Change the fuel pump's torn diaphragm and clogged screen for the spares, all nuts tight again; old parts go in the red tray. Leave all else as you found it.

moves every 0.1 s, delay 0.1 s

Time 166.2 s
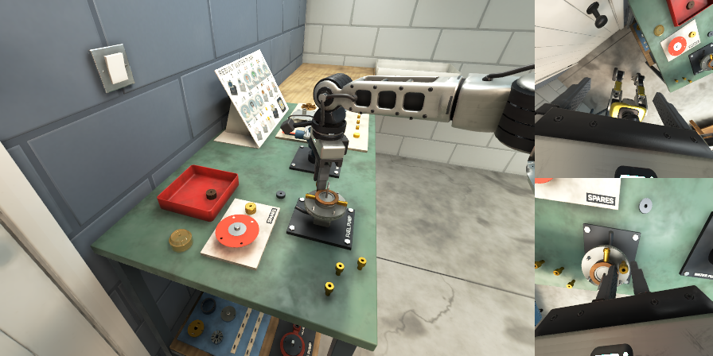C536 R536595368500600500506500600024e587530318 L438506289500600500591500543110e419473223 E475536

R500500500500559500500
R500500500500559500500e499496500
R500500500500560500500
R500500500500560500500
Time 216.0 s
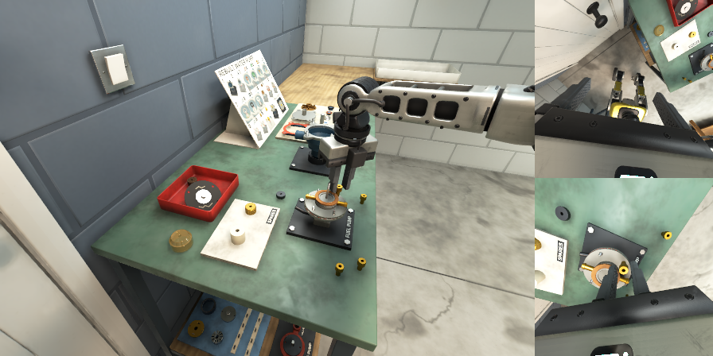C536 R547595365500600500592500540024e597532313 L438507289500600500590500543110e419473222 E475536

R500500500500440500500
R500499501500440500500
R500500500500440500500
R500501500500440500500
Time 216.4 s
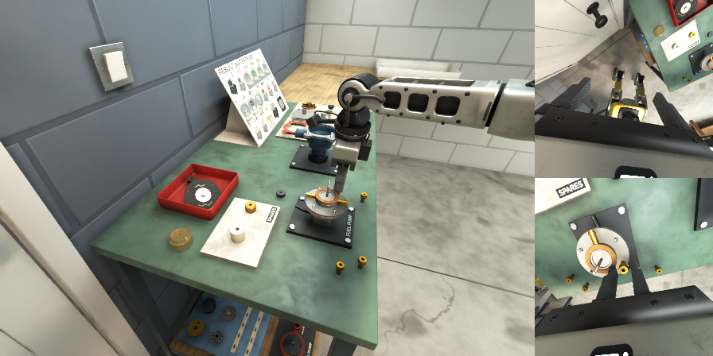C536 R547594365500600500526500596024e596531313 L438505289500600500591500543110e419473223 E475536

R500500500500441500500
R500499500500441500500e500498500
R500500500500440500500
R500500500500440500500
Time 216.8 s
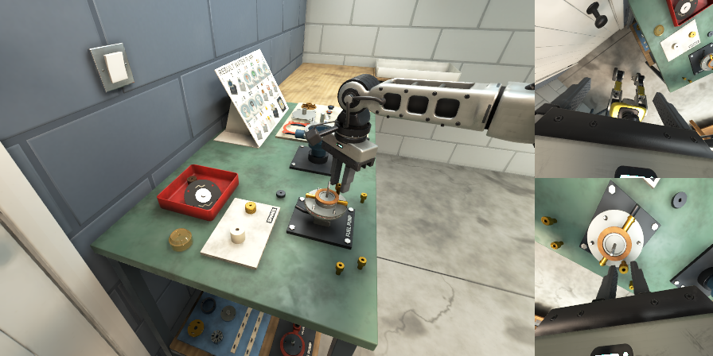C536 R547595365500600500442500581024e597532313 L438506289500600500591500543110e419473223 E475536

R500501500500440500500
R500500500500440500500
R500500500500441500500e500499500
R501500500500441500500
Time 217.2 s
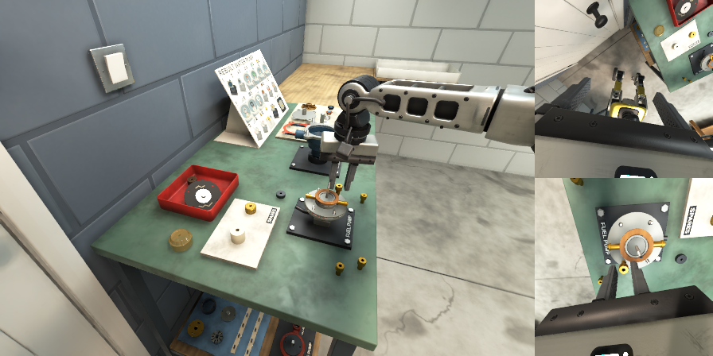C536 R547595365500600500400500505024e597533313 L438506289500600500590500543110e419473222 E475536

R500500500500448500486
R500500500500490499500
R500499500500534500500
R500499501500555500500e499496500
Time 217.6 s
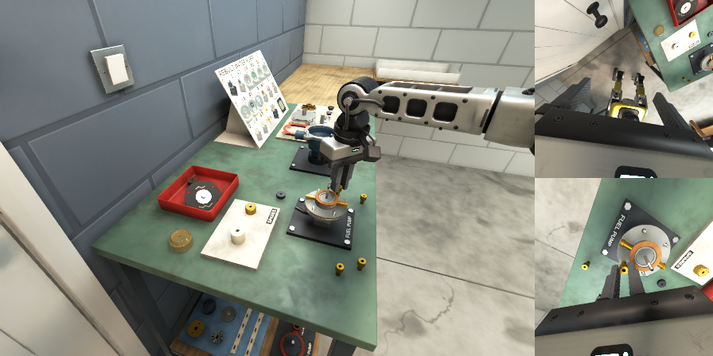C536 R547595365500600500406500467015e597534313 L438507289500600500590500543110e419473222 E475536

R500499501500560500500
R500499501500560500495
R500499500500560500504
R500499500500560500500
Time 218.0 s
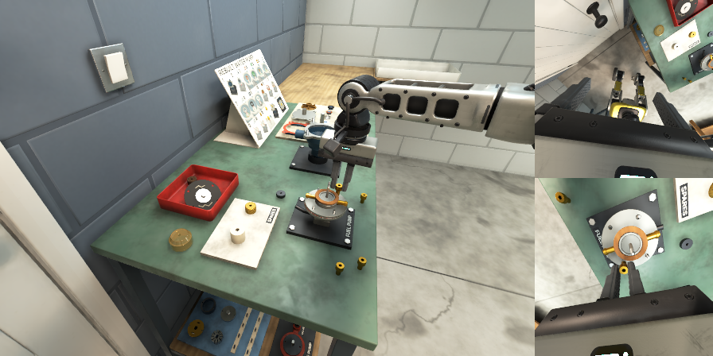C536 R547595365500600500414500551015e597532313 L438506289500600500591500543110e419473223 E475536

R500499500500560500500
R500499501500560500500e500498500
R500499501500559500500
R500499501500559500500
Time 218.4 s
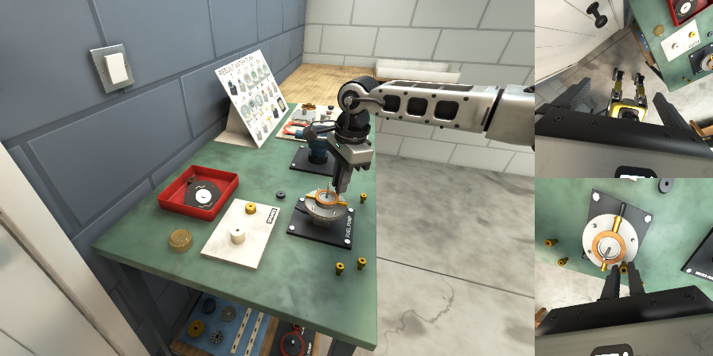C536 R547596365500600500487500599015e597533313 L438507289500600500591500543110e419473222 E475536

R500499501500560500500e499496500
R500499500500560500500
R500499501500560500500
R500499501500560500500
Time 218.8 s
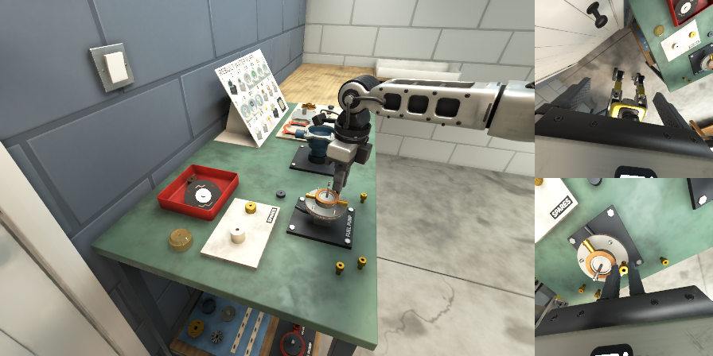C536 R547595365500600500568500573015e597531313 L438506289500600500590500543110e419473223 E475536

R500499501500560500500
R500499501500560500500
R500499501500559500500e500498500
R500499501500559500500
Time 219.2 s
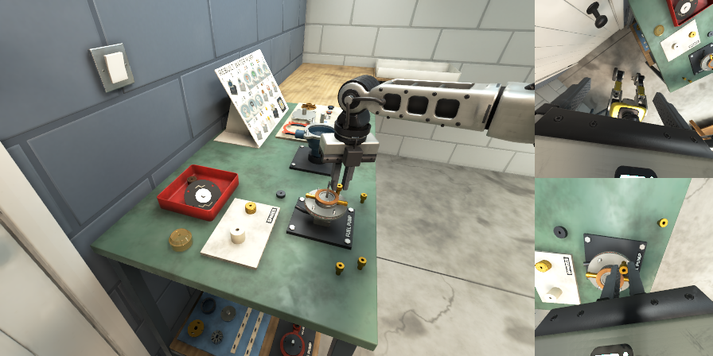C536 R547595365500600500600500492015e597532313 L438506289500600500591500542110e419473223 E475536

R500499501500560500500
R500499501500560500500e499496500
R501499501500560500500
R500499501500560499500
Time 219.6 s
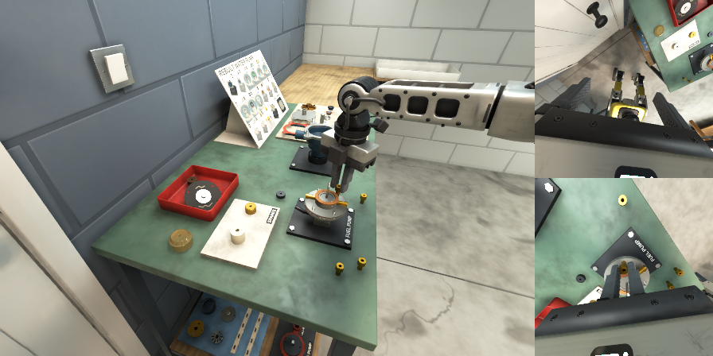C536 R547595365500600500557500418015e597531313 L438506289500600500590500543110e419473223 E475536

R500499501500560499500
R500499501500560500500
R500499501500555500500
R500499501500535500500
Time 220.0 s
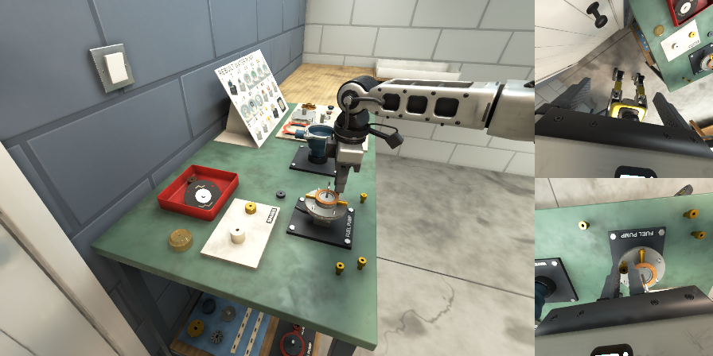C536 R547595365500600500482500402015e596531313 L438506289500600500591500543110e419473223 E475536

hold
hold
hold
R500499501500475500510e499496500
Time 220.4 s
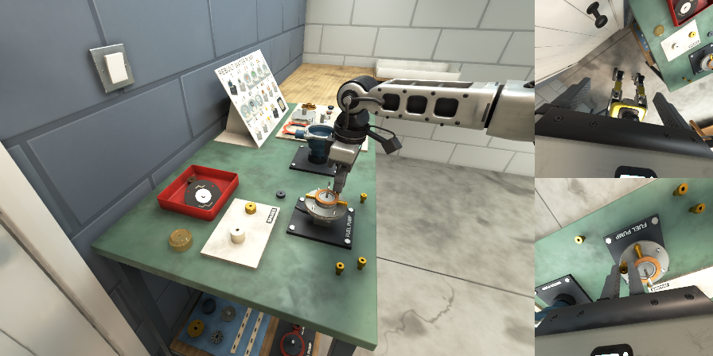C536 R547595365500600500453500412015e596531313 L438506289500600500591500543110e419473223 E475536

R500499501500450500509
R500500500500440500500
R501501499500440500500
R500500499500441500500
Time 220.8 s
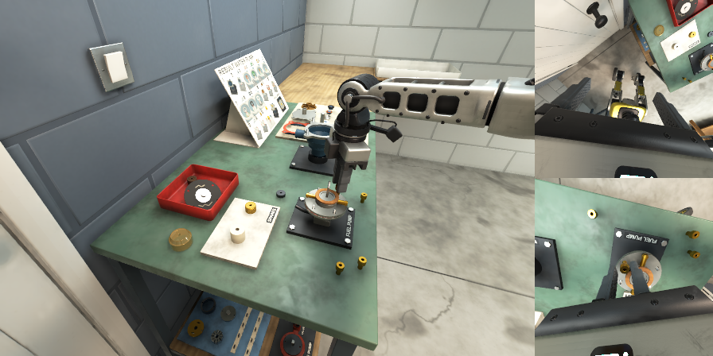C536 R547594365500600500520500402024e596530313 L438506289500600500591500543110e419473223 E475536

R500500500500441500500
R500500500500440500500e500499500
R500501500500440500500
R500500500500440500500
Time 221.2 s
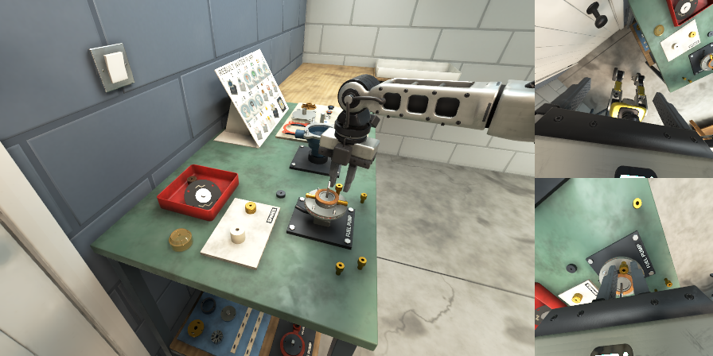C536 R547595365500600500589500454024e597531313 L438506289500600500591500542110e419473223 E475536

R500500500500440500500
R500500500500441500500e500500500
R500500500500441500500
R500500500500440500500
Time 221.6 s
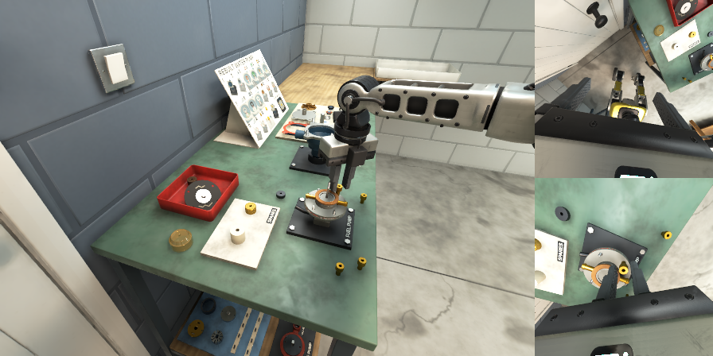C536 R547595365500600500592500540024e597532313 L438506289500600500591500543110e419473222 E475536

R500500500500440500500
R500500500500440500500e501498499
R500500500500440500500
R500500500500441500500
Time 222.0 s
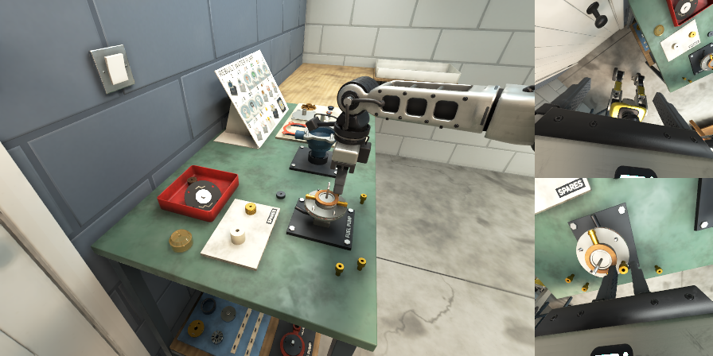C536 R547596365500600500526500597024e597533313 L438507289500600500591500543110e419473222 E475536

R500500500500441500500
R500500500500440500500
R500500500500440500500
R500500500500441500500e499497500
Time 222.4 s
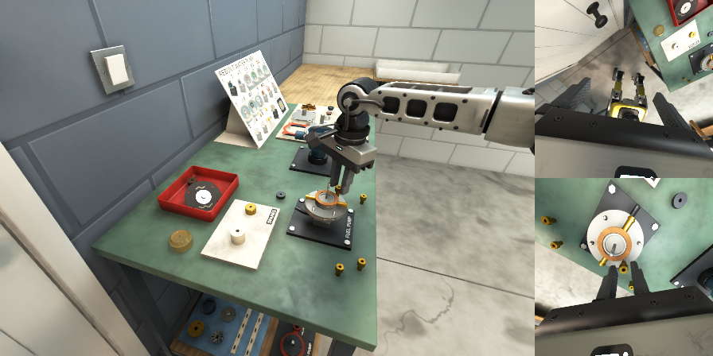C536 R547596365500600500441500581024e597533313 L438507289500600500590500543110e419473222 E475536

R501500500500441500500
R500499500500440500500
R500500500500440500500
R500501500500440500500
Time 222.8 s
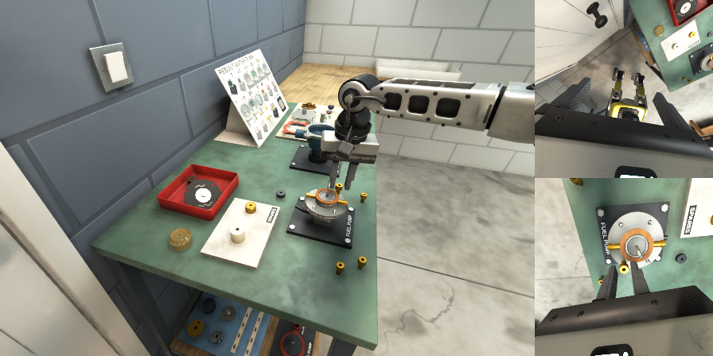C536 R547594365500600500401500516024e597532313 L438506289500600500591500543110e419473223 E475536

R500500500500449500486
R500500500500490499500
R501500500500534499500e498495501
R501500500500555500500
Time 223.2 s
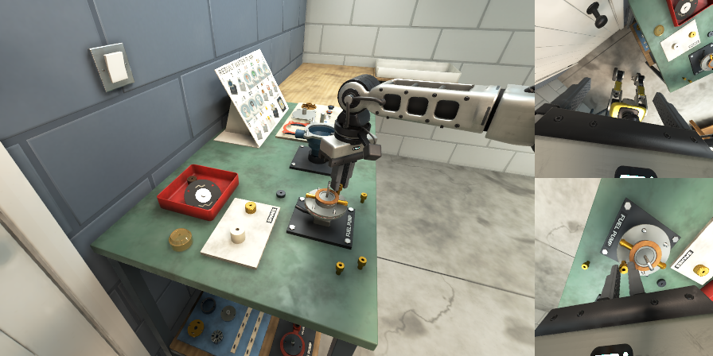C536 R547594365500600500406500467015e597533313 L438506289500600500591500543110e419473223 E475536

R500500500500560500495
R500500500500560500504
R500500500500560500500
R500500500500560500500
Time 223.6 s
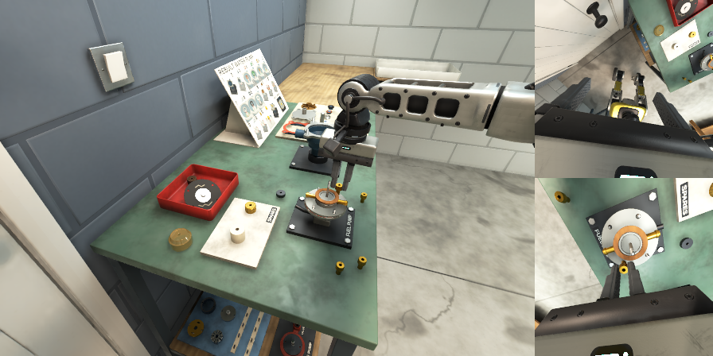C536 R547594365500600500414500552015e597532313 L438506289500600500590500543110e419473223 E475536

R500500500500560500500e500498500
R500500500500559500500
R500500500500559500500
R500500500500560500500
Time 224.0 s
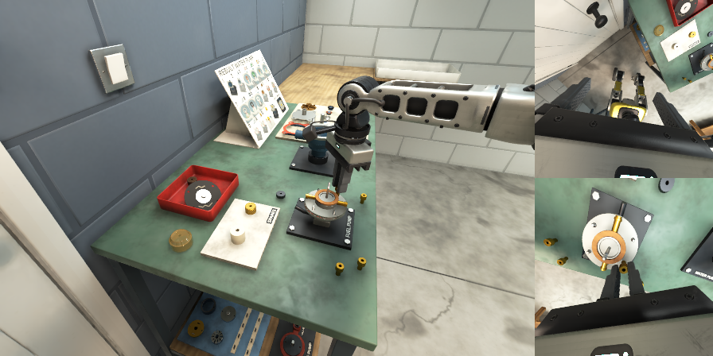C536 R547595365500600500486500599015e597532313 L438506289500600500591500543110e419473223 E475536

R500500501500560500500e499496500
R500500501500560500500
R500500501500560500500
R500500501501560500500
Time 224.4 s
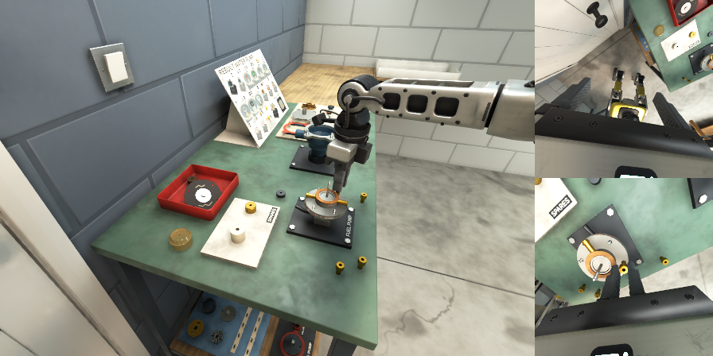C536 R547595365500600499569500573015e596531313 L438506289500600500590500543110e419473223 E475536

R500500501501559500500
R500500501500559500500
R500500501500560500500e500498500
R500500501500560500500
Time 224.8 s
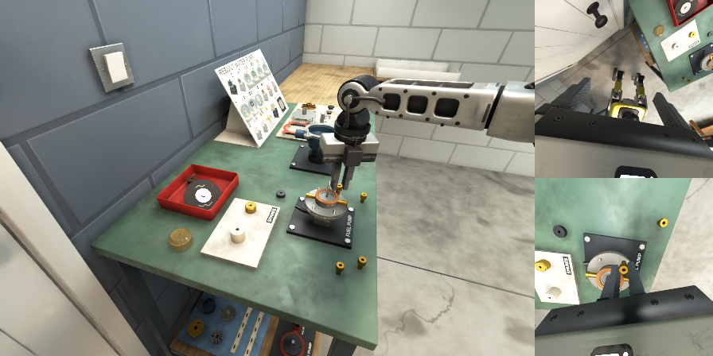C536 R547595364500600500600500504015e597532313 L438506289500600500591500543110e419473223 E475536

R501500501501560500500
R501500501501560500500
R501500501500560500500e499496500
R501500501500560500500
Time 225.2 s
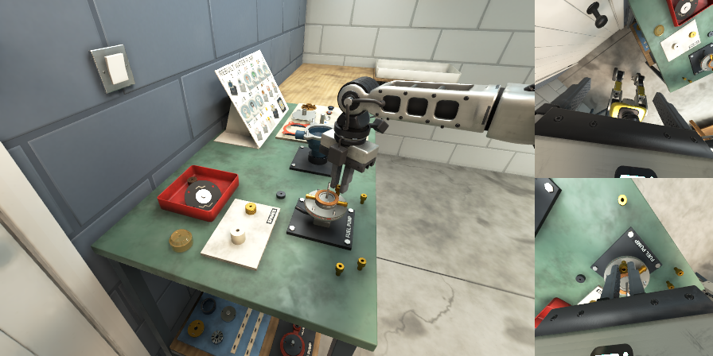C536 R547595364500600500557500418015e597532313 L438507289500600500590500543110e419473222 E475536

R501500501500560500500
R501500501500559500500
R501500501500555500500
R501500500500535500500
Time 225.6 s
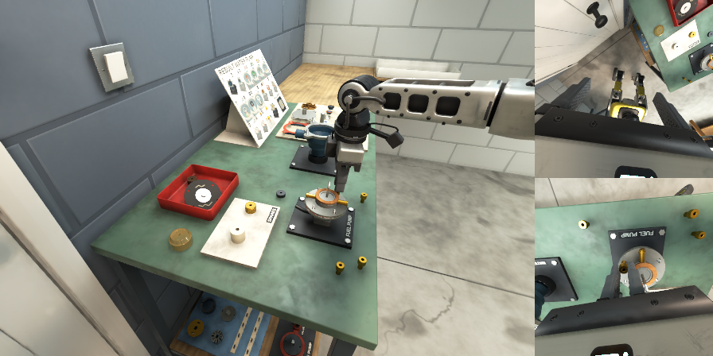C536 R547595365500600500473500404015e597530313 L438506289500600500591500543110e419473223 E475536

R501500500500513500500
hold
hold
R501500500500476500510
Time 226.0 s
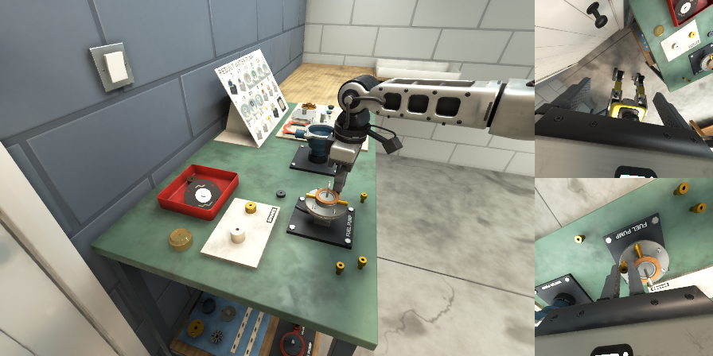C536 R547595365500600500453500412015e597531313 L438506289500600500591500543110e419473223 E475536

R501500500500451500509e499498501
R500500500500441499500
R499500500500440500500
R500500500500440500500
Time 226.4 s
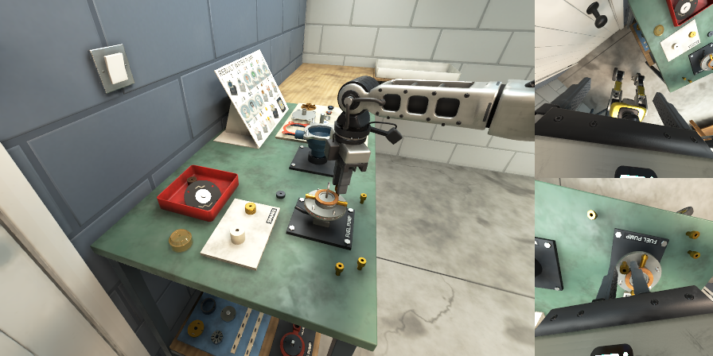C536 R547595365500600500520500402024e597531313 L438506289500600500591500543110e419473223 E475536

R501500500500440500500
R500500500500440500500
R500500500500441500500e500499500
R500500500500441500500
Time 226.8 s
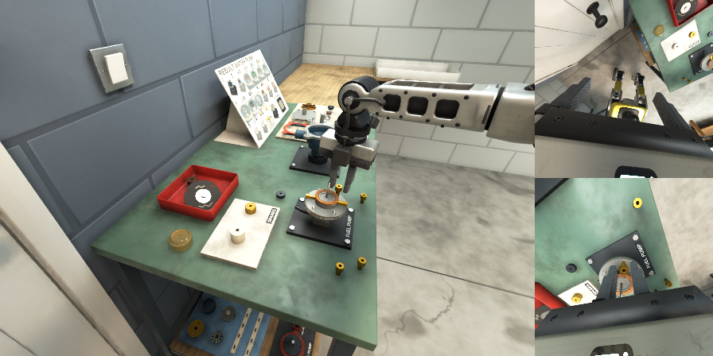C536 R547595365500600500583500445024e597532313 L438506289500600500590500543110e419473222 E475536

R499500500500440500500
R500500500500440500500
R500500500501440500500e500500500
R500500500501440500500
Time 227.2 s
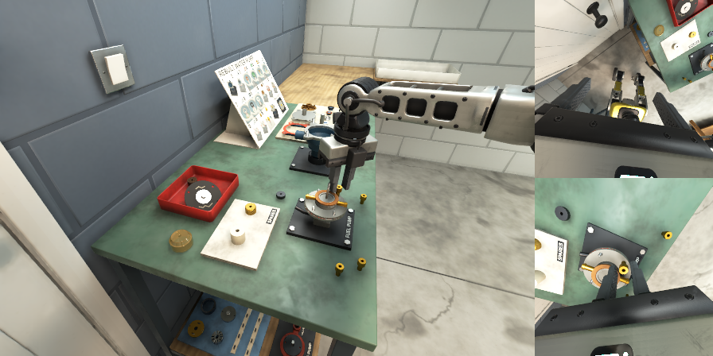C536 R547596365500600500592500540024e597533313 L438507289500600500590500543110e419473222 E475536

R500499500500441500500
R500500500500441500500
R500501500500440500500e501498499
R500500500500440500500
